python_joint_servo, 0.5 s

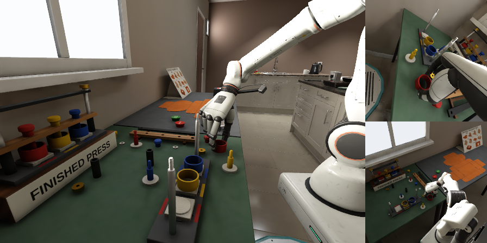R joints 48 -2 126 19 79 -139, 396 -173 36, 1 0 -100, 66 75 0, 31, tips 21 30 177, 22 103 178, 9 62 91, -14 58 81, -31 59 73. Torso joints 411. Base. Camera 509 453 337, 4 -94 -33, -100 -4 0
arm.servo_j([0.830, -0.032, 2.201, 0.326, 1.370, -2.425])
arm.gripper.move(0.031)
arm.move_thumb(0.021, 0.030, 0.177)
arm.move_index(0.022, 0.103, 0.178)
arm.move_middle(0.009, 0.062, 0.091)
arm.move_ring(-0.014, 0.058, 0.081)
arm.move_little(-0.031, 0.059, 0.073)
torso.move(0.411)
base.move(0.000, 0.000, 0.000)

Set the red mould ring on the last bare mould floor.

arm.servo_j([0.670, -0.009, 2.038, 0.346, 1.340, -2.141])
arm.gripper.move(0.017)
arm.move_thumb(0.022, 0.039, 0.175)
arm.move_index(0.023, 0.093, 0.176)
arm.move_middle(0.009, 0.064, 0.089)
arm.move_ring(-0.015, 0.062, 0.079)
arm.move_little(-0.031, 0.060, 0.073)
